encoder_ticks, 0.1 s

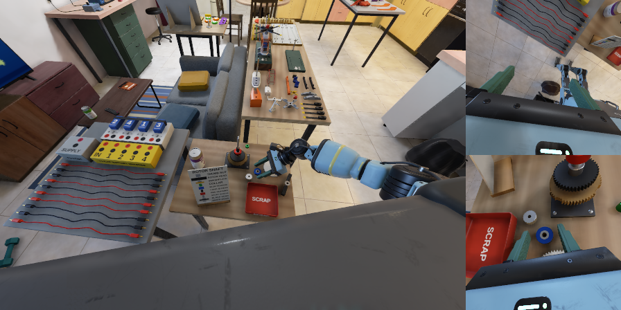R joints 68 43 -73 72 -63 49 -87, 501 -187 19, 4 74 -68, 100 -6 -1, 55. L joints 43 118 7 117 126 -100 27, 309 430 510, 0 0 -100, 0 -100 0, 110. Torso joints 433. Base. Head -9 55. Camera 171 -12 652, 56 -9 -82, -16 -99 0
2816,2535,1212,2871,1326,2604,1058,55,2534,3390,2124,3378,3487,907,2357,110,433,0,0,2048,1941,2675

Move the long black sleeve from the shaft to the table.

2821,2542,1211,2884,1323,2605,1069,55,2534,3390,2124,3379,3487,907,2357,110,433,0,0,2048,1941,2674
